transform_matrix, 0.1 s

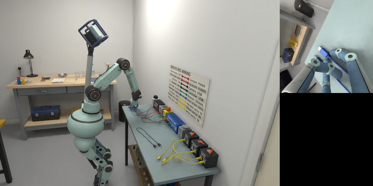R 399 265 21, 2 60 -80, -1 -80 -60, 28, tips 0 28 103, 17 9 146, -17 9 147. Base. Camera -18 -1521 795, 25 91 -32, 97 -26 3
matrix: 1.000 -0.012 0.016 0.399 -0.019 -0.803 0.596 0.265 0.006 -0.596 -0.803 0.021; gripper: 0.028; thumb: 0.000 0.028 0.103; index: 0.017 0.009 0.146; middle: -0.017 0.009 0.147
base: 0.000 0.000 0.000

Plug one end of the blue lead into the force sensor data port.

matrix: 1.000 -0.012 0.016 0.399 -0.019 -0.803 0.596 0.265 0.006 -0.596 -0.803 0.019; index: 0.017 0.009 0.147; middle: -0.017 0.009 0.146
